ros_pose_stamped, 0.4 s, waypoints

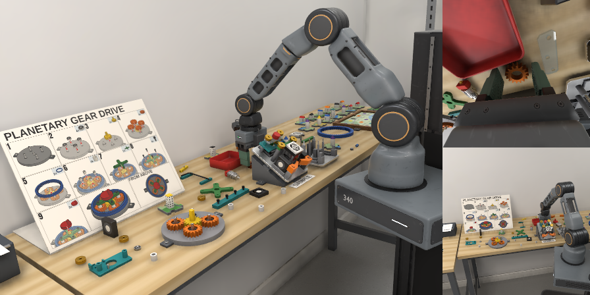R 270 -396 25, -1 0 -100, -98 -18 1, 54. Base. Camera 951 747 482, -43 -86 -29, -88 46 -7
pose: {position: {x: 0.2696, y: -0.3964, z: 0.0254}, orientation: {x: 0.768, y: -0.640, z: -0.003, w: 0.002}}
gripper: {position: 0.0538}
base: {forward: 0.0000, left: 0.0000, turn_left: 0.000}

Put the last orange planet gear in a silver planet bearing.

pose: {position: {x: 0.2702, y: -0.3968, z: 0.0149}, orientation: {x: 0.768, y: -0.640, z: 0.000, w: 0.001}}
base: {forward: -0.0001, left: 0.0000, turn_left: 0.000}
